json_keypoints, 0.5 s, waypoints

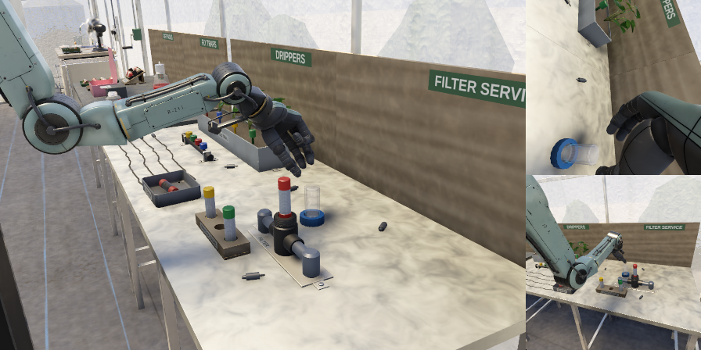R 585 365 146, 52 -5 -85, 9 100 -1, 52, tips 20 21 148, 31 91 150, 8 92 150, -14 49 79. Base. Camera 811 -627 500, -29 89 -35, 96 29 -5
{"arm": {"points": [522.2, 371.5, 247.9, 581.6, 329.7, 145.8, 587.8, 401.2, 145.4], "thumb": [19.5, 20.6, 148.4], "index": [31.1, 91.2, 150.0], "middle": [8.2, 91.8, 149.6], "ring": [-13.5, 48.6, 79.2]}, "base": [0.0, 0.0, 0.000]}

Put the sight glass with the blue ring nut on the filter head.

{"arm": {"points": [543.8, 373.7, 168.7, 603.9, 332.9, 66.7, 609.6, 404.5, 66.7], "thumb": [19.6, 20.6, 148.4], "ring": [-13.5, 48.6, 78.9]}, "base": [-0.1, 0.0, 0.000]}
